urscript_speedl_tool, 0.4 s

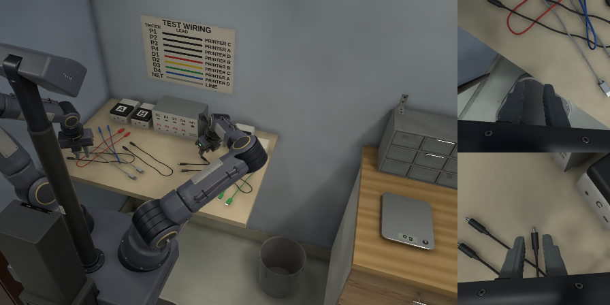R -74 1064 1211, -29 91 31, 74 0 67, 22. L -523 976 1078, -4 98 21, 98 0 20, 24. Base. Camera 1116, 2 66 75, 100 -3 0

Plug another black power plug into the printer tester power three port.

speedl(in_tool([-0.032, 0.001, 0.068, 0.00, -0.01, -0.03]), a=5) # right
rq_move(205) # right
speedl(in_tool([0.000, 0.000, 0.000, 0.00, 0.00, 0.00]), a=5) # left
rq_move(200) # left
set_base([0.000, 0.000, 0.000])
